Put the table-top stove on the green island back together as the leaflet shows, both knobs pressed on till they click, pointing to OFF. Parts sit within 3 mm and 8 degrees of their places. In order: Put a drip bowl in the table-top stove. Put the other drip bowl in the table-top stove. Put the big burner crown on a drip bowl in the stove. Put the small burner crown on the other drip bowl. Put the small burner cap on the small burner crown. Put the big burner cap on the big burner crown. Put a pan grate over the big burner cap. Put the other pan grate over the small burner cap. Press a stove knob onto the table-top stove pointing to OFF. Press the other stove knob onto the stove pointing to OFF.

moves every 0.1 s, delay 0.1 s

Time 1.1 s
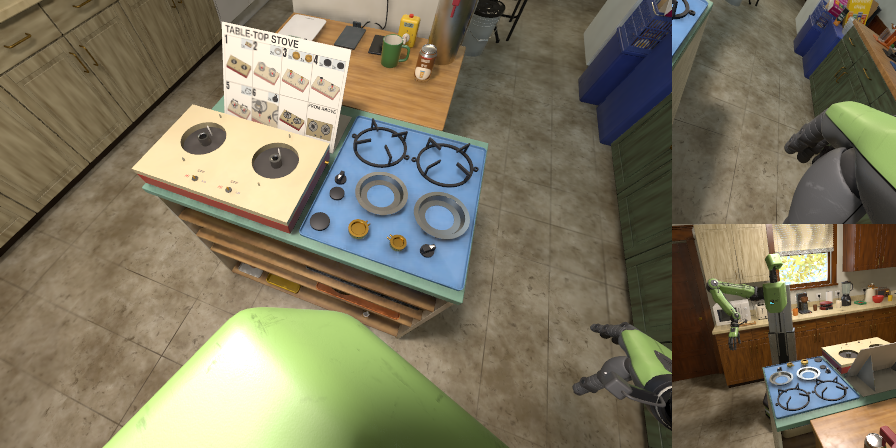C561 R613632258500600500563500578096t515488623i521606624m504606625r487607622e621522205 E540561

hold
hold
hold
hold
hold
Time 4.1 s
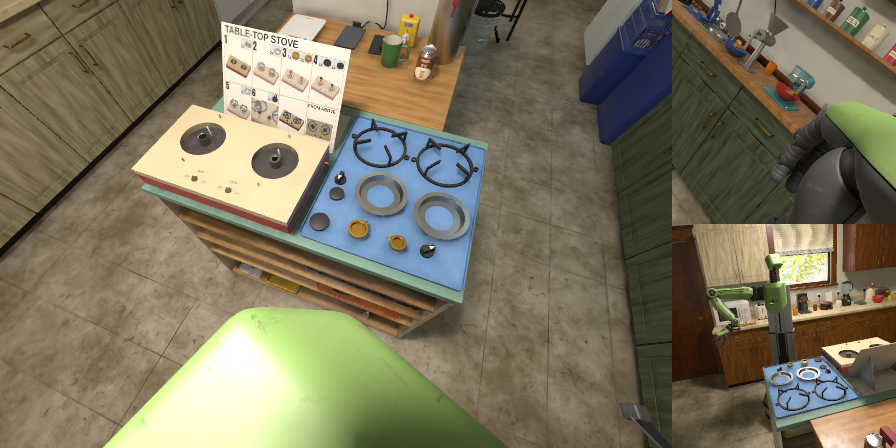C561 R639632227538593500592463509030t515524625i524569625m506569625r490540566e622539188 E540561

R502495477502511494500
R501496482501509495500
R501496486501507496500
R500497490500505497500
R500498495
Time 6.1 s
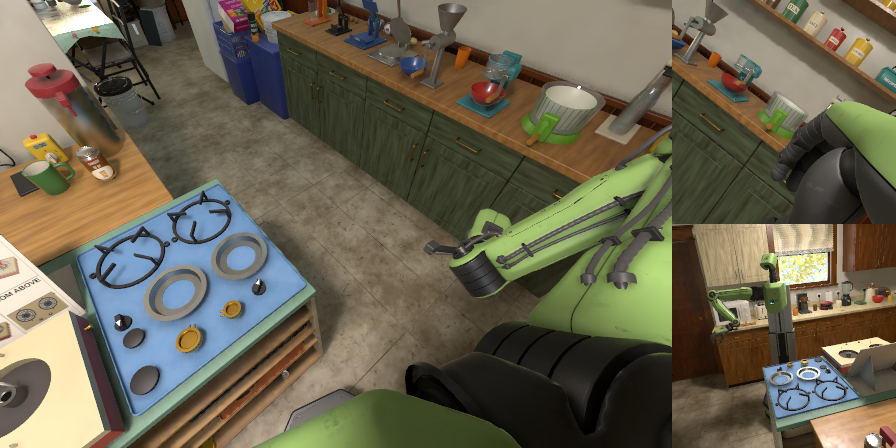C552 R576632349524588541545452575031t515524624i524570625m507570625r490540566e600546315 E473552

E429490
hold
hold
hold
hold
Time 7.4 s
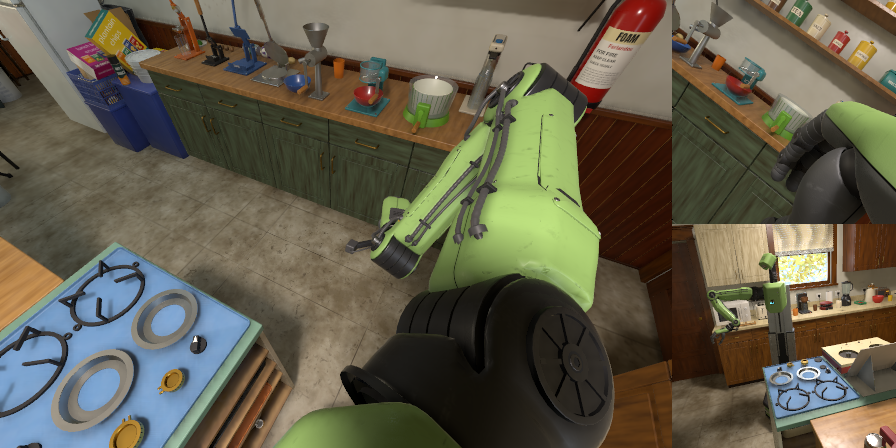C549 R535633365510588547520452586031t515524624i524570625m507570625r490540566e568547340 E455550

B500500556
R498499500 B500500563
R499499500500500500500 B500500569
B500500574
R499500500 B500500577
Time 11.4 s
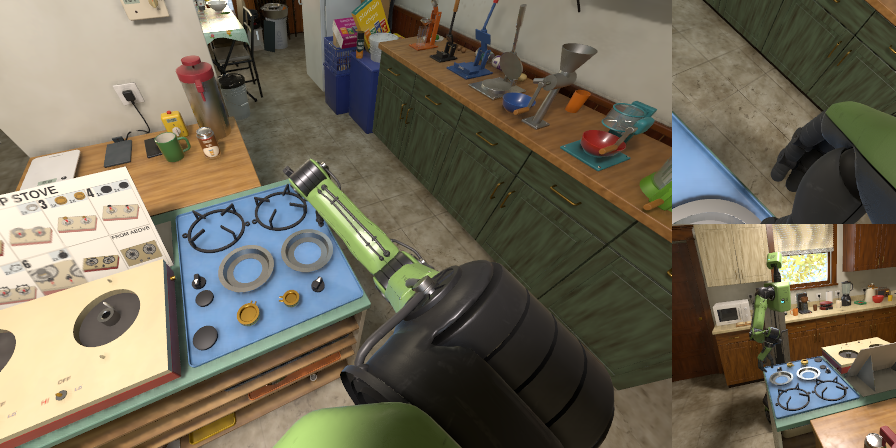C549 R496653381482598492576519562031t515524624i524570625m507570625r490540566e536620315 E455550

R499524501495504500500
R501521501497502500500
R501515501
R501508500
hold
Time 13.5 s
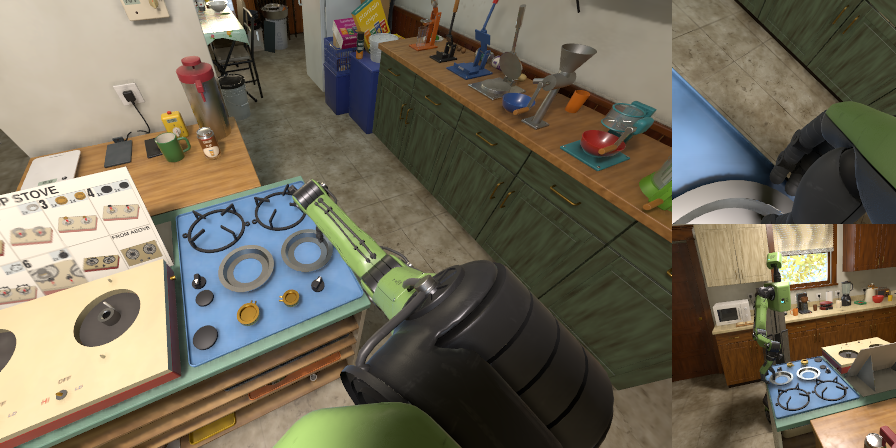C549 R495673382480597486579525556023t515527625i524567626m506564625r490540566e529621314 E455550

Rt500505500i500494500m500496501
Rt500505500i500494500m500496501
Rt500505500i500494500m500495500
Rt500505500i500494500m500497500
Rt500500499i500494500m500500499
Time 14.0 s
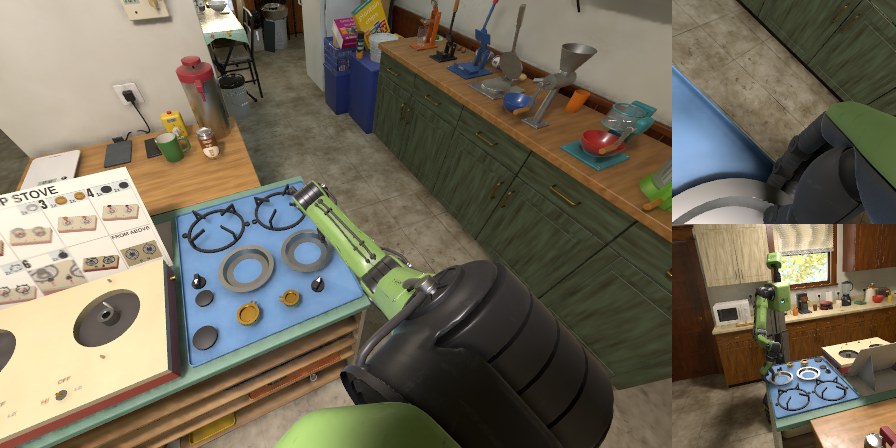C549 R495674381479597485579525556009t515534625i524558626m506558626r490540566e529621314 E455550

R499500500t500506498i499497498m500497498
Rt501515495i498493497m500493497r500500497
Rt502523491i498491495m499490495
Rt503522491i498490495m499490495r500500497
Rt503520492i497488495r500500497
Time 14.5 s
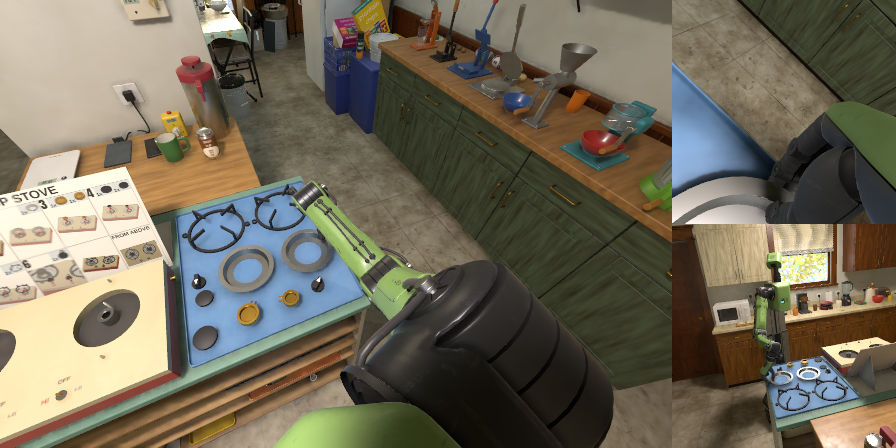C549 R495674381479597485579526556003t515537624i524556626m506555625r490540564e529621314 E455550

Rt503517493r500500497
Rt503517494r500500497
Ri498487495r500501497
hold
Rr500501497
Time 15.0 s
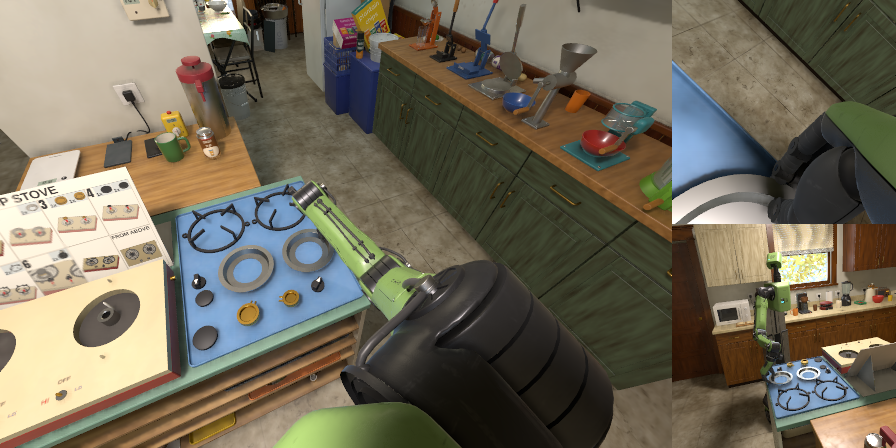C549 R495674381479597485579526556001t515540623i524556625m506554624r490541559e529621314 E455550

hold
hold
Rr500501499
hold
hold
R502500499
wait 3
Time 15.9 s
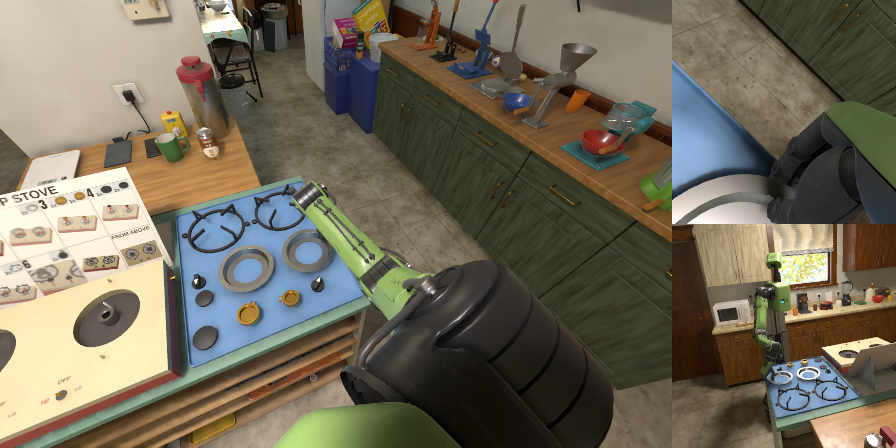C549 R495674381479597485579526556001t515539623i524556625m506554624r490543556e529621314 E455550

R502489500
R502477500501500498500
R501467500
R499462499
R489465497502504502500
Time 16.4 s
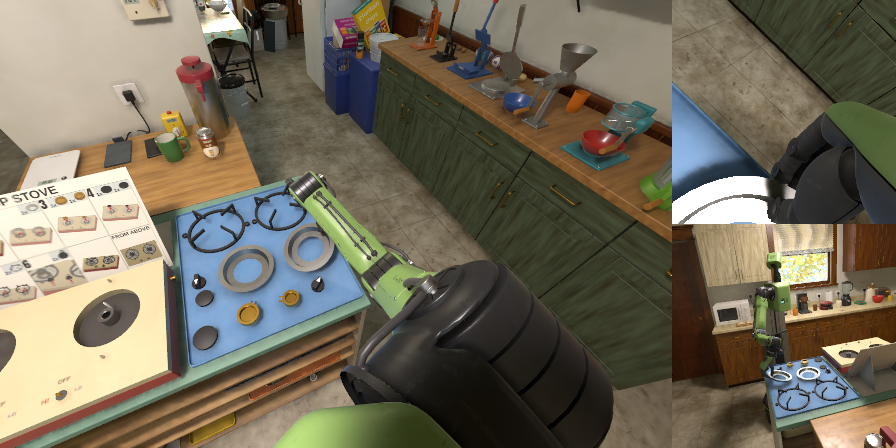C549 R495663381481597486579524556000t515539623i524552624m506553624r490543556e530620315 E455550

R478472494504508506500t503518492i498492497m499493497
R473482491504509508500
R474489490503508508500
R477493490502507507500
R480496491502506507500
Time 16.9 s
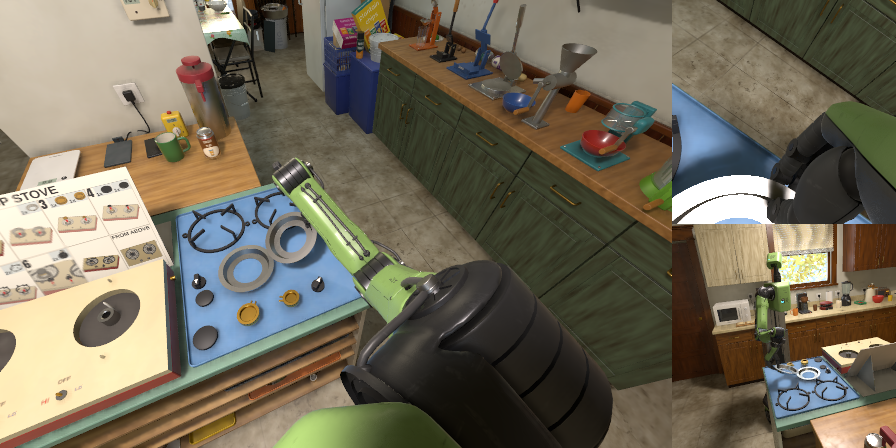C549 R484652377468595495583530547000t515539623i524552624m506553624r490543556e526620315 E455550

R484499492501505506500
R488500493500504504500
R493499496
R497499499500500501500
R499500500
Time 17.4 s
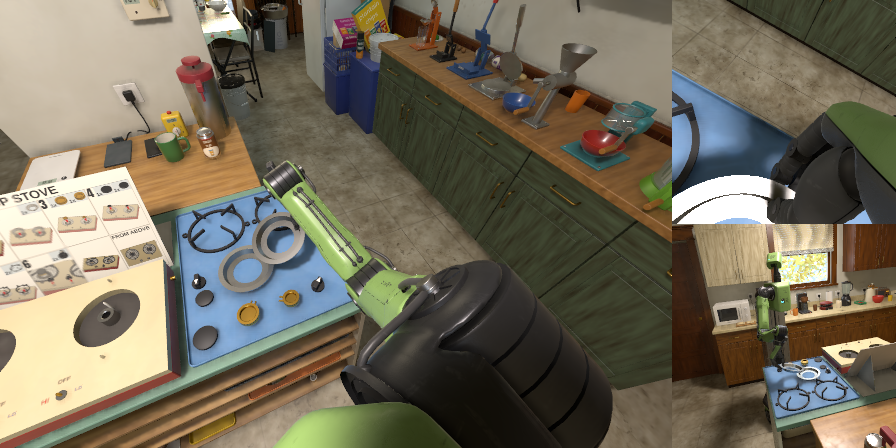C549 R477651374462592499584535541000t515539623i524552624m506553624r490543556e522621312 E455550

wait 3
R498500499
R497500499500500501500
R498500500
Rm500494498
hold
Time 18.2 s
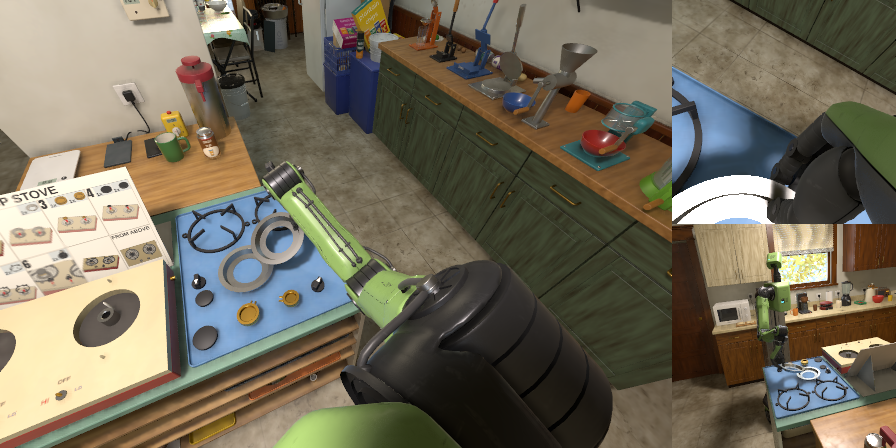C549 R477651374461592499584536541000t515539623i524552624m506553624r490543556e522622312 E455550

hold
R499491500503499502500
R499483500506497503500
R499482500506497502500
R499486499504498502500
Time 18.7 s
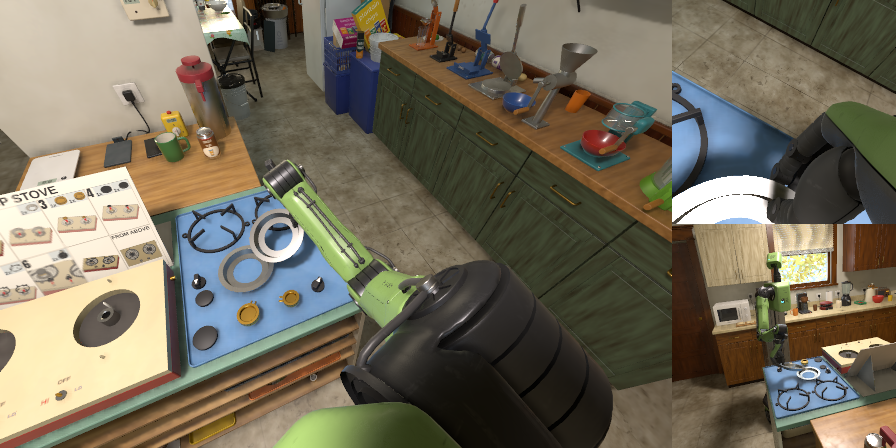C549 R477648375459591503582535545000t515539623i524552624m506553624r490543556e523622312 E455550

R499492499502499501500
hold
hold
B500500501
B500500509
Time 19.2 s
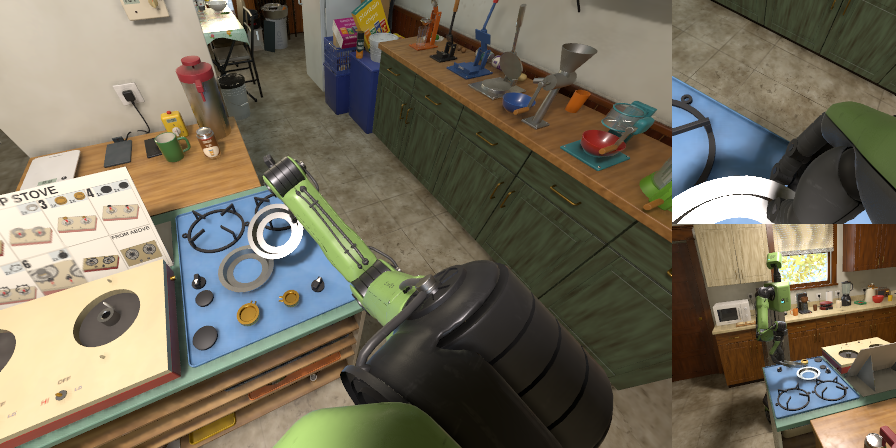C549 R476644375458591505581535548000t515539623i524552624m506553624r490543556e524622312 E455550

B500500523
R498500500 B500500539
B500500552
R498499499 B500500562
R498499499 B500500568
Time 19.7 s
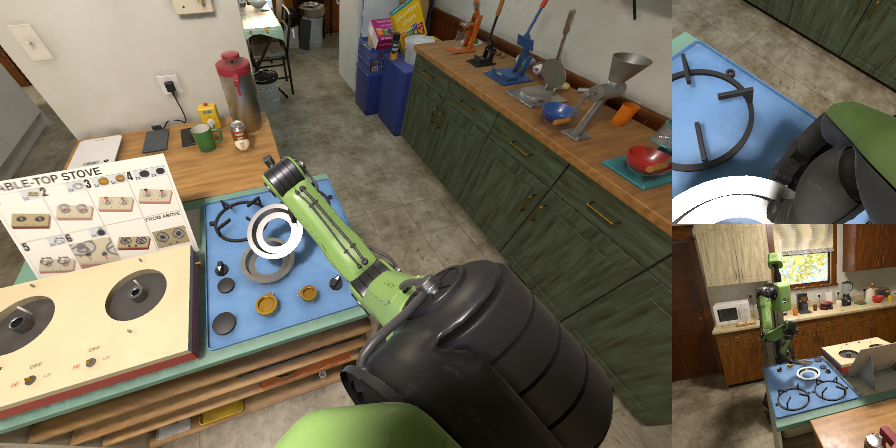C549 R476644375458590505581535548000t515539623i524552624m506553624r490543556e526622311 E455550

B500500570
B500500567
B500500559
B500500549
B500500536
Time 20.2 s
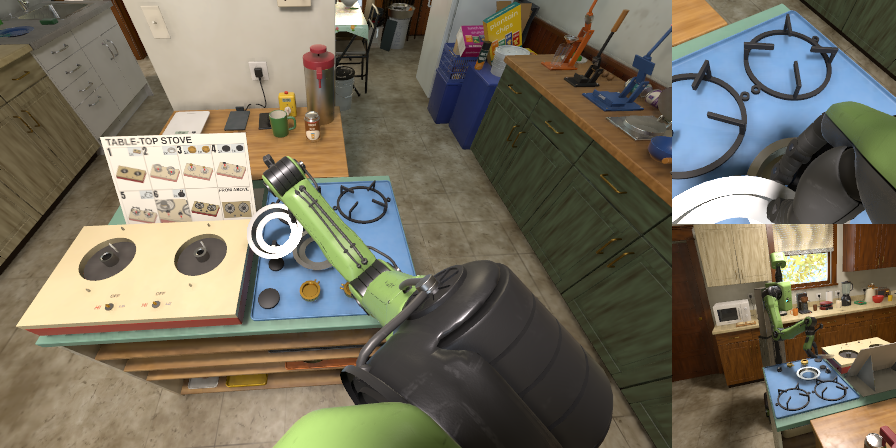C549 R476644375458590505581535548000t515539623i524552624m506553624r490543556e524622312 E455550

R501500499 B500500520
hold
R501499500
R500499500
hold
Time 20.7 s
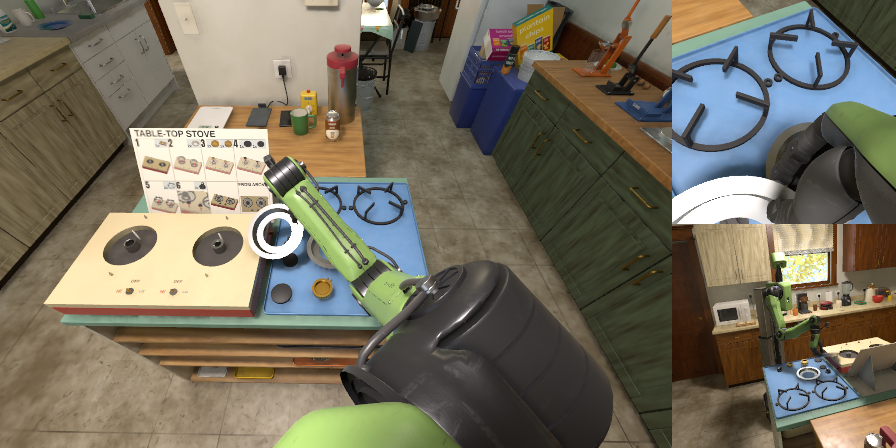C549 R476644375458591505581535548000t515539623i524552624m506553624r490543556e524622312 E455550

hold
R500499500
R500495500e500495500
R500487500e500488500
R499480499e499481500
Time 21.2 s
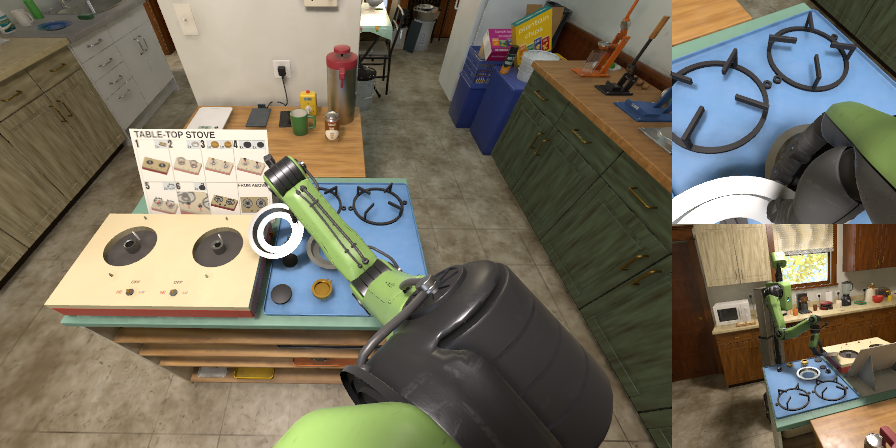C549 R477644375458591505581535548000t515539623i524552624m506553624r490543556e524623312 E455550

R500476499e499478501
R500474499e499477501
R500477500e499478500
R499484500e500480498
R499493500
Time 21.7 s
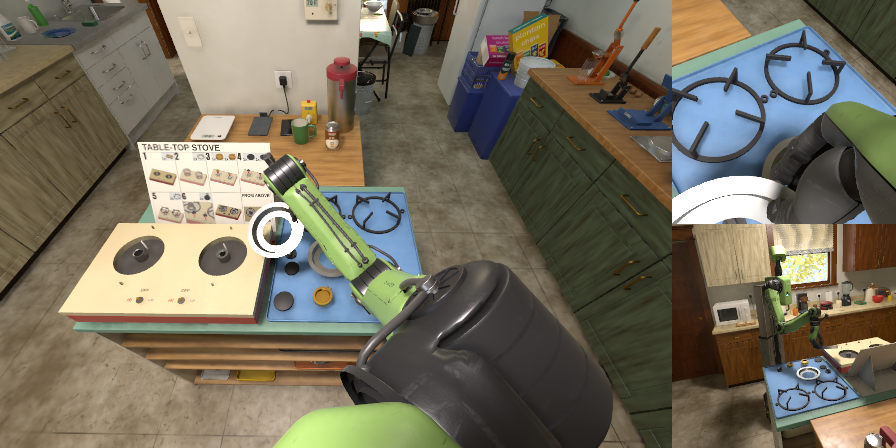C549 R477643375458591505581535548000t515539623i524552624m506553624r490543556e524623312 E455550

hold
hold
hold
hold
R495501499499503502500
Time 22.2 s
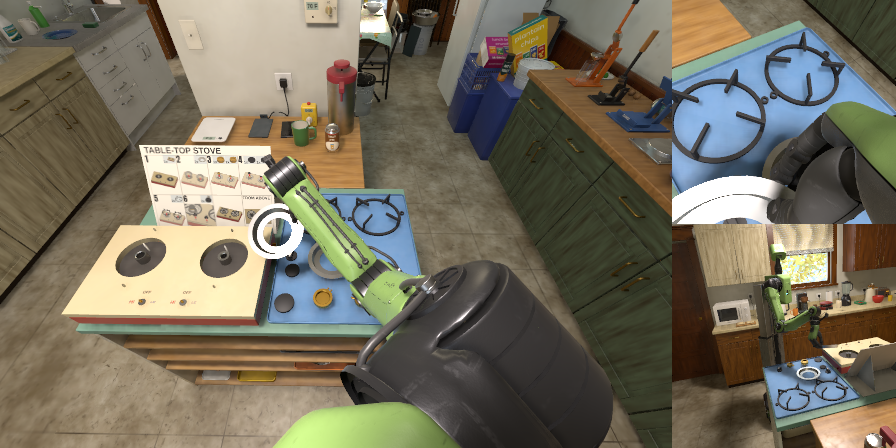C549 R477644375458591505581535548000t515539623i524552624m506553624r490543556e524622312 E455550

R490504498498507504500
R484506497497510505500
R481507497497512506500
R479508496496514506500
R477510494495515506500
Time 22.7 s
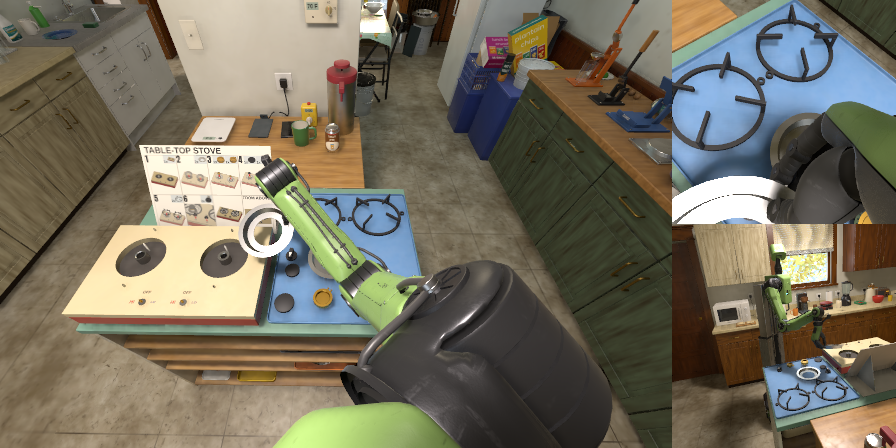C549 R470647374452587509584543532000t515539623i524552624m506553624r490543556e519622311 E455550

R476509493495515506500
R475509491494515505500
R475509490494515504500
R474509489494515504500
R474508487494515503500
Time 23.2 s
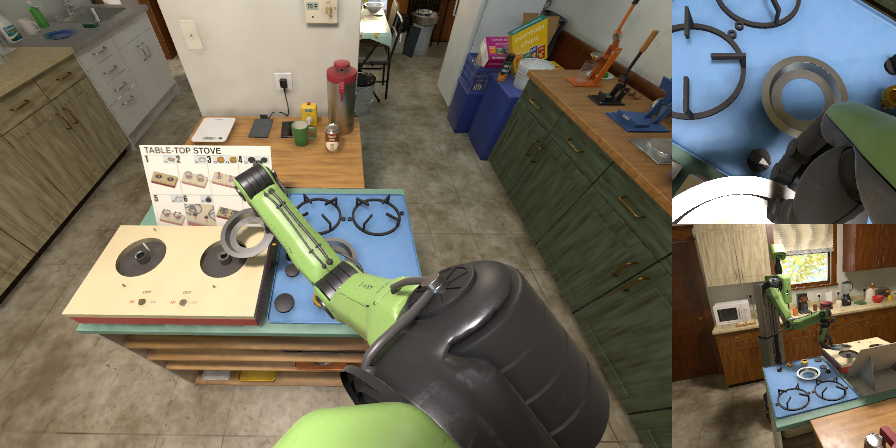C549 R457652370448584514585553502000t515539623i524552624m506553624r490543556e507620309 E455550

R473508485493515502500
R472508484493515502500
R472507483494515501500
R474507483494514501500
R477507484495512500500
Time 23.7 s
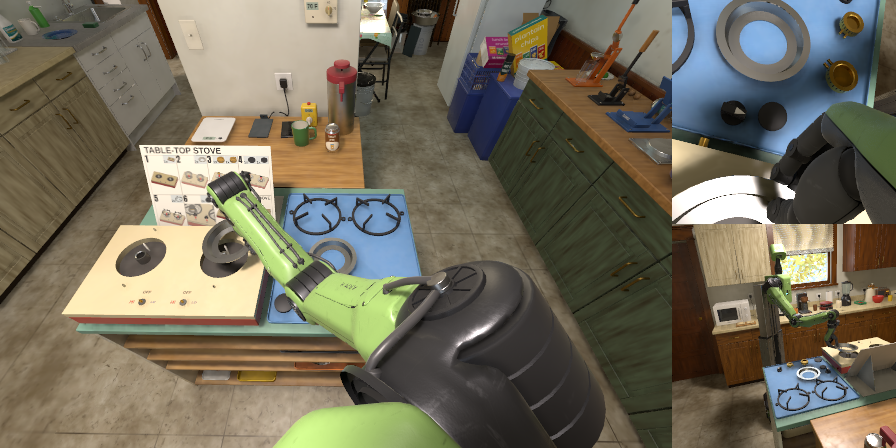C549 R442657362450585519580553471000t515539623i524552624m506553625r490543556e495616307 E455550

R480508485496510500500t502518493m500493497
R483508487497508500500
R490510491498505500500
R495511495
R499507498
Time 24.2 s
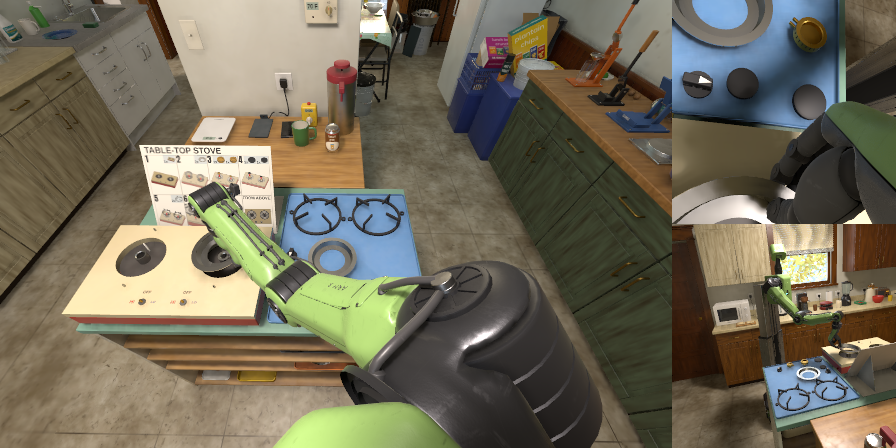C549 R434662356454586521575551457000t515539623i524552624m507553625r490543556e487613305 E455550

hold
R500500500
hold
hold
hold
hold
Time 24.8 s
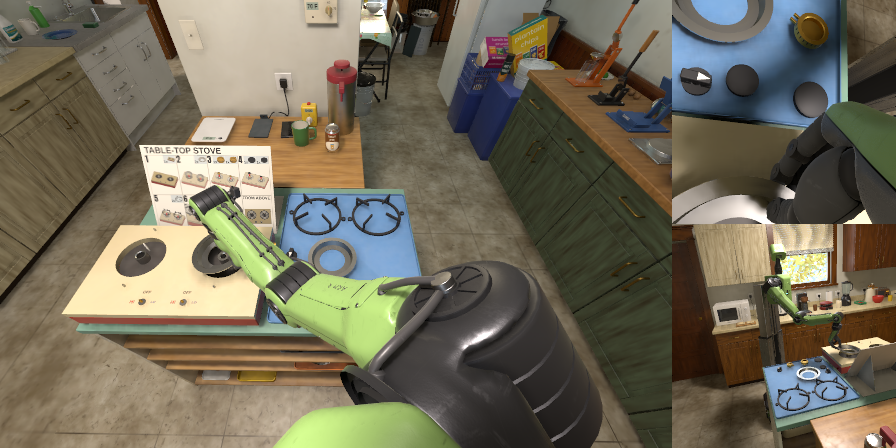C549 R434663356453586521575551457000t515539623i524552624m507553625r490543556e487613304 E455550

R501499500
hold
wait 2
R501500501500499500500
R502500502500496500500
R502501502500496500500
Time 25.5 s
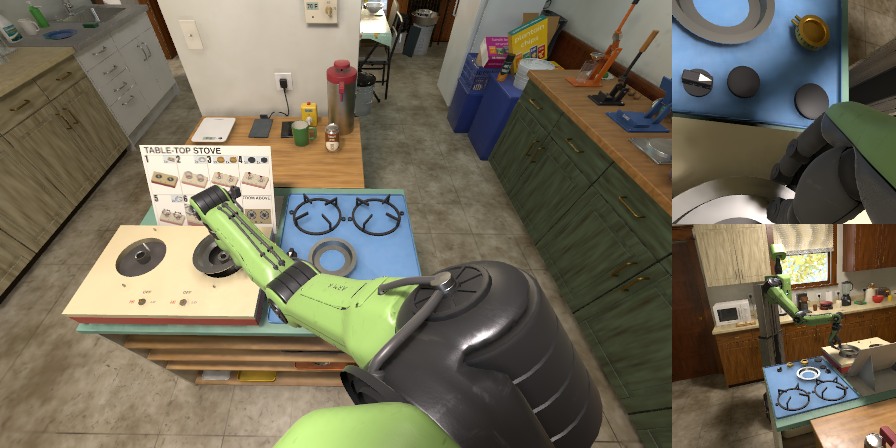C549 R435663356453586520575551458000t515539623i524552624m507553625r490543556e487613304 E455550

R501502501
R500503500
R500503500
R500504499
R500505499
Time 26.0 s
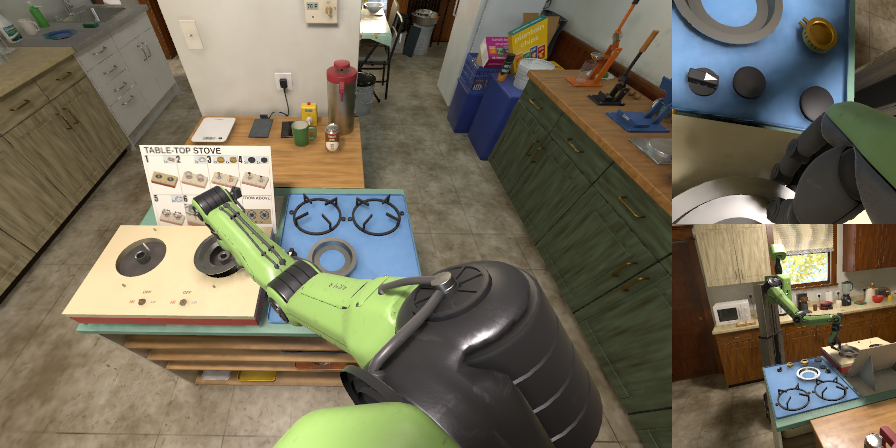C549 R435665356453586519576550460000t515539623i524552624m507553625r490543556e487613305 E455550

R500505499
R500504500
R500504500
R500504500
R500504499
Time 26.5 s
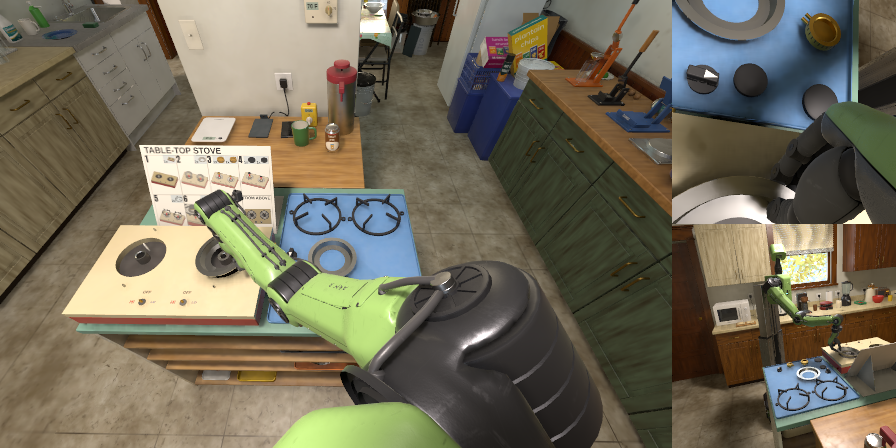C549 R435667356453586519576550460000t515539623i524552624m507553625r490543556e488613305 E455550

R500504499
R500505500t503519492i498493497m499493496
R499505500
R500504500
R500504499
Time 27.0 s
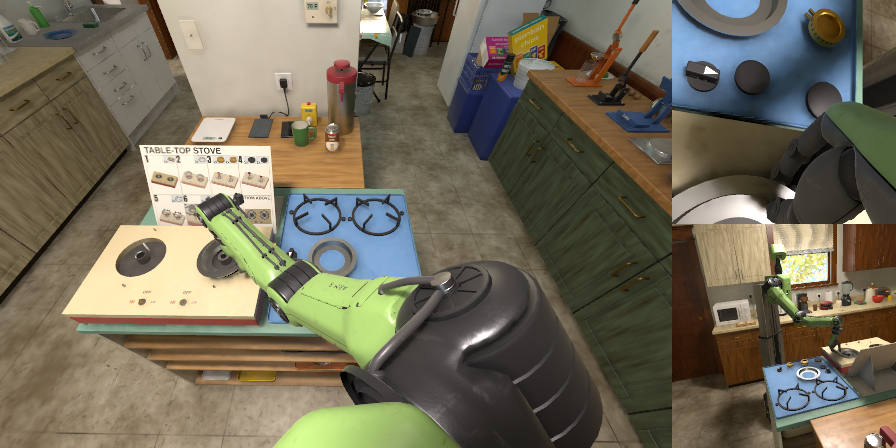C549 R435670356453586519576550460000t515539623i524552624m507553624r490543556e487613305 E455550

R500503499
hold
R500500500
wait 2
Rt501510497i499496499m499496499
R500499500t501500500i500499500m500500501
